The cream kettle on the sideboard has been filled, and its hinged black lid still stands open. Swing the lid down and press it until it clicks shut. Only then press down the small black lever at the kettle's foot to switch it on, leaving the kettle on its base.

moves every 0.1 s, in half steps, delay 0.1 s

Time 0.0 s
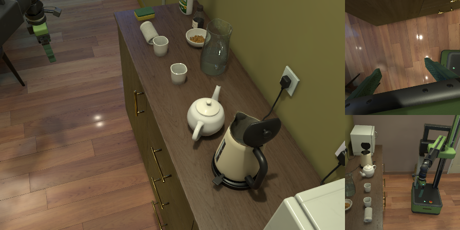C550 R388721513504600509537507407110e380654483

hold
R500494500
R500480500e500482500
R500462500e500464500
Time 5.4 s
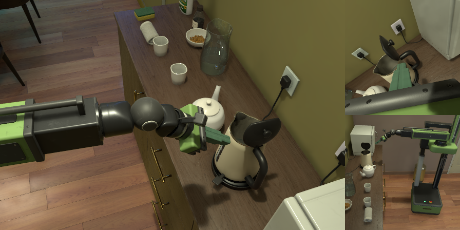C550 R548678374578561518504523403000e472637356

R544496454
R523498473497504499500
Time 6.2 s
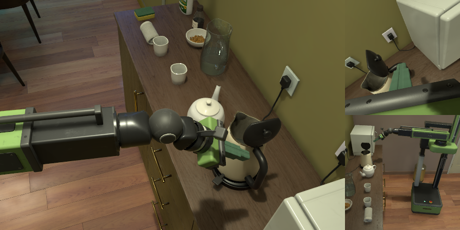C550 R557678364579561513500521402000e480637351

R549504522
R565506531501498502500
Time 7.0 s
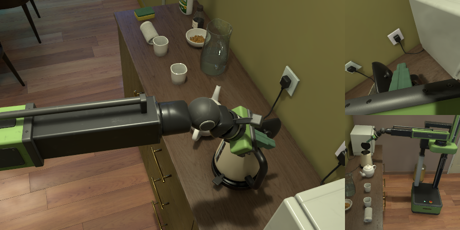C550 R577679375576563515503520402000e501637359

R499498542500494500500
R490494541501496497500
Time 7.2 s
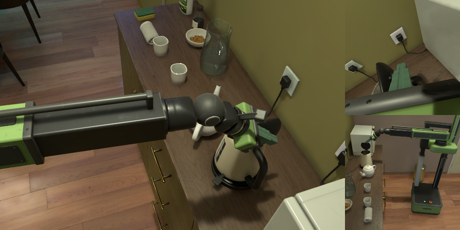C550 R579680378576564516504520402000e504637362

R485492543501494497500
R482496546501494497500
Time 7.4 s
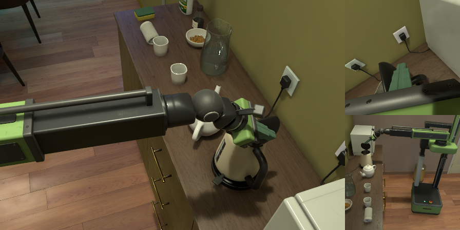C550 R578679382576563517506520402000e503637365

R480504553500492500500
R480510559499492504500
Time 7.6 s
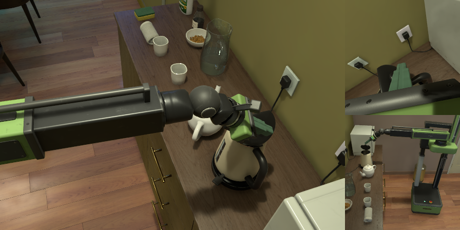C550 R576679386576563519508520402000e502637367

R479518564497492509500
R481522563496492512500
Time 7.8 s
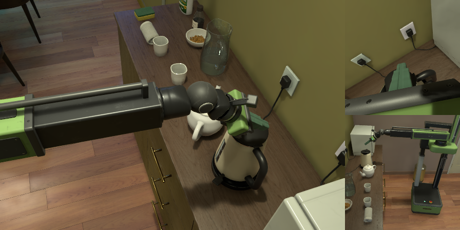C550 R575680391574564520510520403000e501637370

R483524563496492514500
R485526556496492514500
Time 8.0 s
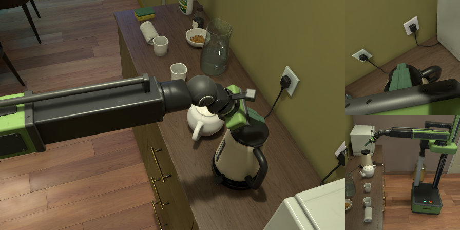C550 R574681395572566521511519402000e501637374

R486528547495494516500
R489530537495496516500
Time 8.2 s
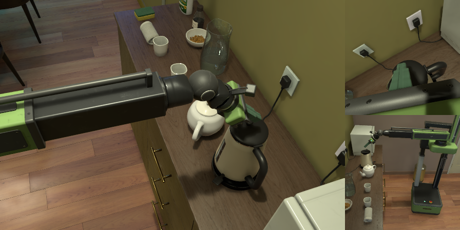C550 R572683400569569522512519402000e502637378

R493528523495498516500
R497526511494498515500
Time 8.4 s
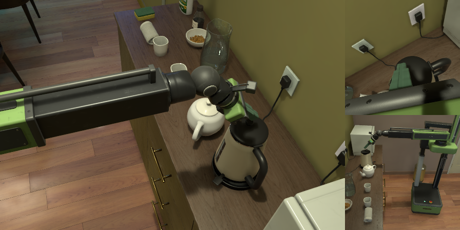C550 R571686404564574521512518402000e504637382

R499524504494498515500
R499522503496500514500
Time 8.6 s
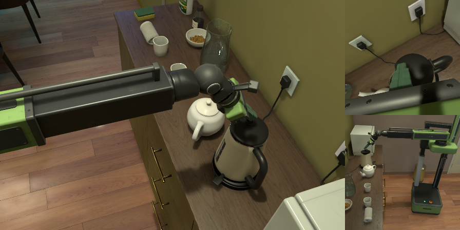C550 R571688405561577521512517402000e506637383

R499520503496500512500
R500518500496500512500
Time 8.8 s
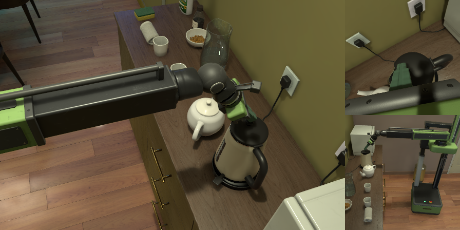C550 R571690405559578520512516402000e508637384

R503518501
hold
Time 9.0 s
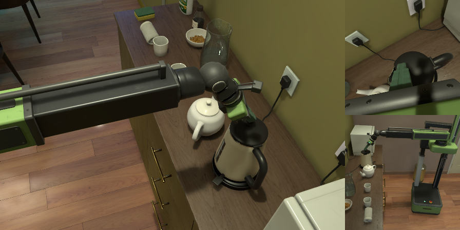C550 R571690406557580519511515402000e510637385

hold
hold
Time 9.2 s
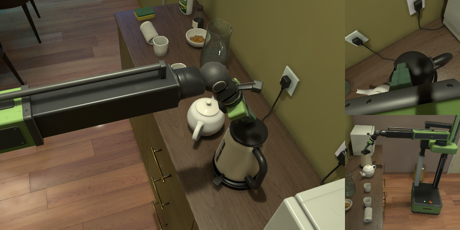C550 R571690405556581519511515402000e510637385

hold
R502508499499500503500
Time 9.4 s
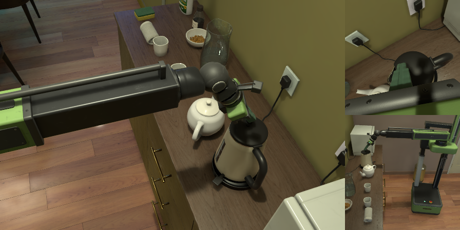C550 R571690406556580519512516402000e510637385

R501500497501500497500
R493486492504500488500
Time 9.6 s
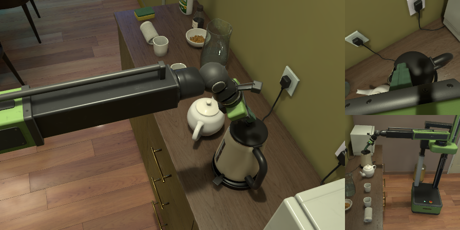C550 R571690405557580520512516402000e510637385

R484472482506502481500
R460462461508504478500
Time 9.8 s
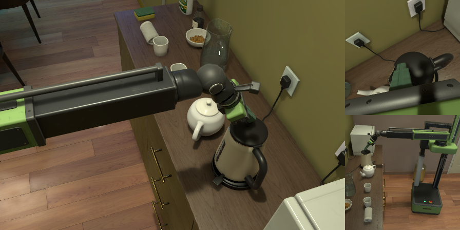C550 R570690405560578521512517402000e508637384

R437460443508504478500
R422470431505504484500
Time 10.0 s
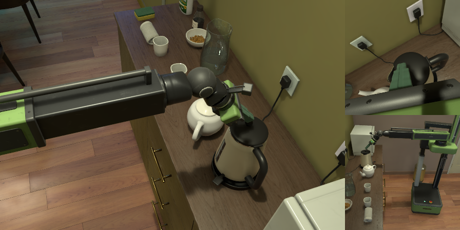C550 R567686402565573522512518402000e502637381

R416480425503506491500
R413490423501506496500
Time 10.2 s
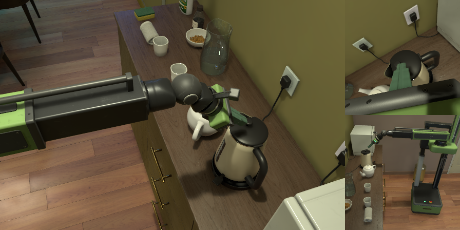C550 R560684396569569522512519403000e492637375

R413496423499506498500
R419498428500506500500
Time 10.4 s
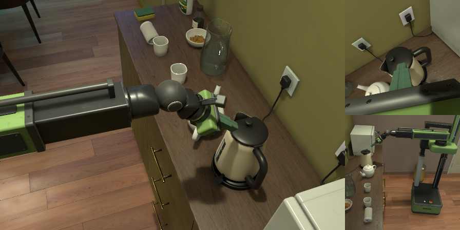C550 R554683391570568521511519402000e484637370

R427500434500506500500
R443500449
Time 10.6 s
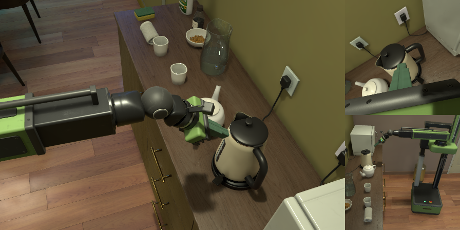C550 R545683383571568520509519402000e476637365

R460502463498504501500
R479502480
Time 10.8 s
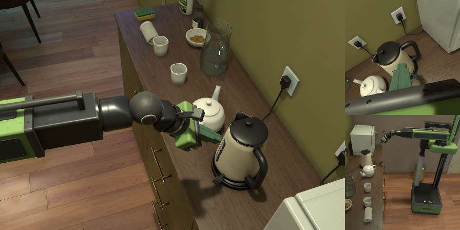C550 R541683379571568519508519402000e470637361

hold
hold
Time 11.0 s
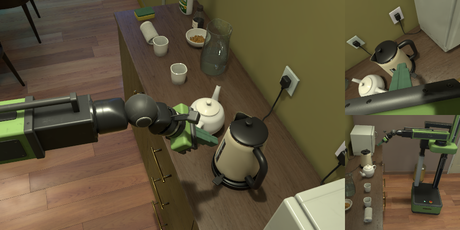C550 R539683377571568518507519402000e467637359

R498500501
hold
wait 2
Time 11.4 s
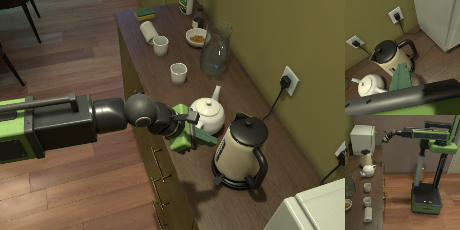C550 R539683377571568518507519402000e467637359

hold
R500506500
R500514500e502514499
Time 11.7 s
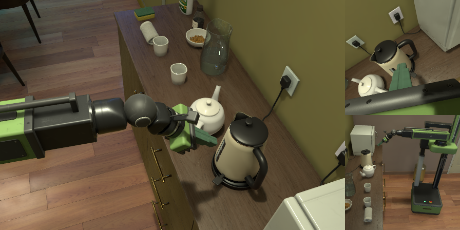C550 R538683377571568518507519402000e467637359

R500528500e502528499
R500540500e502540499
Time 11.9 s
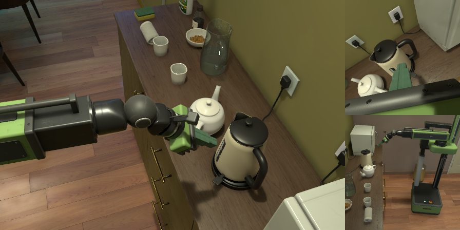C550 R538684377571568518507519402000e467638359

R500554500e504550501
R500564500e507554502
